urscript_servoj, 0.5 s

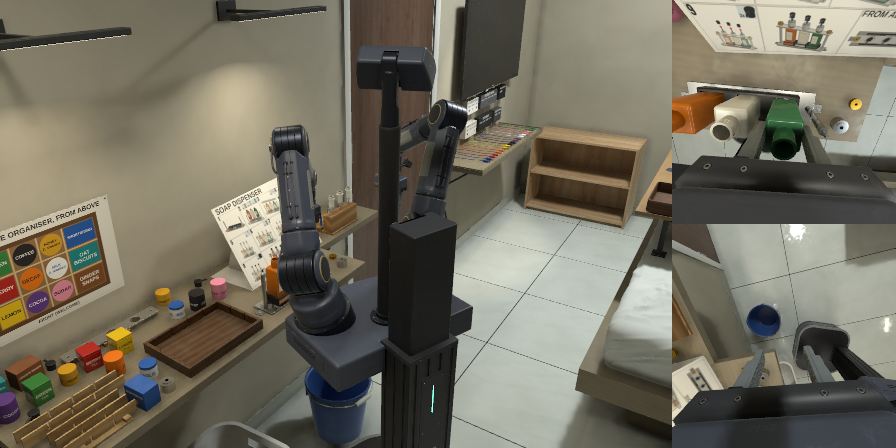R joints 25 13 10 104 -25 61 74, 402 -358 196, 0 1 -100, -97 -23 0, 55. L joints -45 44 -16 95 -8 53 58, 428 -24 147, 0 1 -100, 36 -93 0, 49. Torso joints 582. Base. Camera -1052 829 982, 76 -50 -41, -56 -83 -2
servoj([0.4279, 0.2237, 0.1755, 1.8074, -0.4283, 1.0624, 1.2847]) # right
rq_move(127) # right
servoj([-0.7891, 0.7722, -0.2812, 1.6547, -0.1324, 0.9271, 1.0203]) # left
rq_move(141) # left
set_torso([0.582])
set_base([0.000, 0.000, 0.0000])

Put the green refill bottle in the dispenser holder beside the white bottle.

servoj([-0.7799, 0.7962, -0.2803, 1.6684, -0.1322, 0.8875, 1.0194]) # left
rq_move(164) # left
set_base([0.000, 0.000, 0.0001])
